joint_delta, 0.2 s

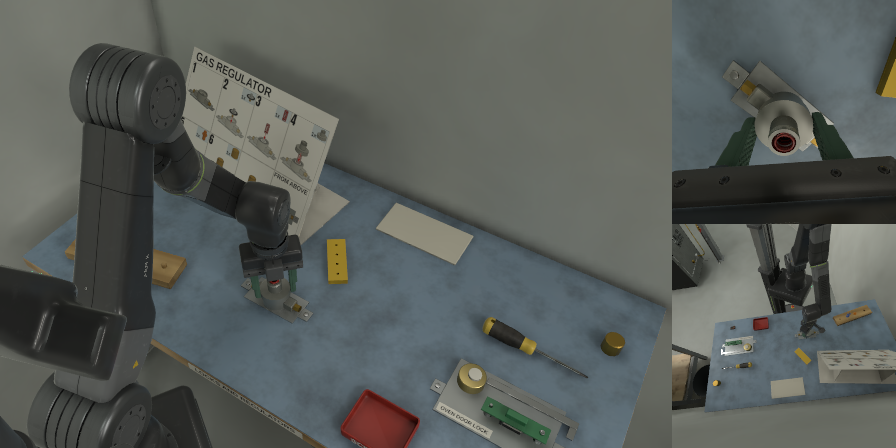R joints 46 41 104 0 35 146, 296 -339 42, -1 0 -100, -21 -98 0, 58. Torso joints 492. Base. Camera -413 -143 1010, 62 -29 -73, -42 -91 0

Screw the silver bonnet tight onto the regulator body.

R500500498498502696492 B500500500
